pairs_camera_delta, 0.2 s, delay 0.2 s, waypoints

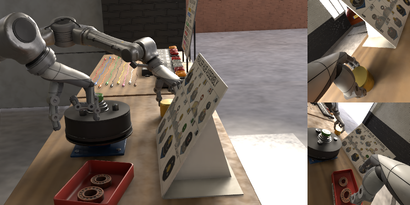R -177 38 877, 5 95 30, 87 -19 46, 53, tips 11 4 134, 16 98 135, 7 47 80, -11 43 71. L 58 7 1443, 5 95 30, -86 -11 49, 60, tips 12 -13 134, 26 -89 135, 7 -89 135, -11 -47 60. Base. Camera 487, -4 -95 -30

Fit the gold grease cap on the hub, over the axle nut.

R: position x=+0 y=+0 z=+0 rotation rx=+0.0 ry=+0.8 rz=+0.5 grip=-1 thumb thumb_x=+0 thumb_y=+0 thumb_z=+0 index index_x=+0 index_y=+0 index_z=+0 ring ring_x=+0 ring_y=+0 ring_z=+0 | L: position x=+0 y=+0 z=+0 rotation rx=+0.2 ry=-0.5 rz=+0.0 grip=-14 thumb thumb_x=+5 thumb_y=-47 thumb_z=-14 index index_x=-2 index_y=+25 index_z=-4 middle middle_x=-1 middle_y=+23 middle_z=-6 ring ring_x=+0 ring_y=+0 ring_z=+0 | base forward=+0 left=+0 turn_left=+0.0
